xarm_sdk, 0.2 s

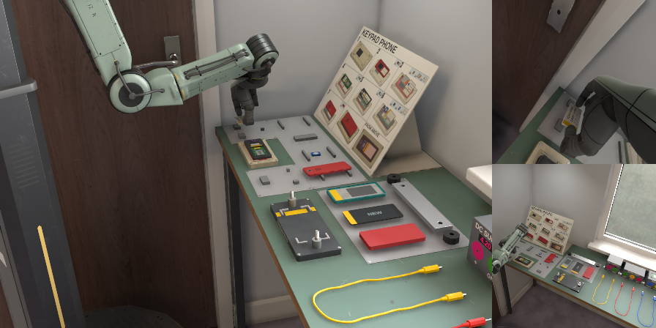R 526 -12 47, 0 0 -100, 39 92 0, 28, tips 22 24 129, 22 90 130, 8 53 80, -13 50 72. Camera -404 -1189 667, 55 70 -45, 77 -64 -4
arm.set_servo_cartesian([525.9, -11.9, 46.9, 180.0, 0.0, 156.9])
arm.set_gripper_position(208)
arm.move_thumb(22.2, 24.2, 128.8)
arm.move_index(22.3, 89.8, 130.5)
arm.move_middle(8.4, 53.2, 80.2)
arm.move_ring(-13.2, 50.2, 71.7)

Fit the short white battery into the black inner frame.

arm.set_servo_cartesian([522.9, -18.1, 49.0, 180.0, 0.0, 148.2])
arm.set_gripper_position(94)
arm.move_thumb(22.1, 26.3, 127.9)
arm.move_index(22.5, 85.9, 129.6)
arm.move_middle(8.4, 53.3, 80.2)
arm.move_ring(-13.1, 49.4, 72.3)
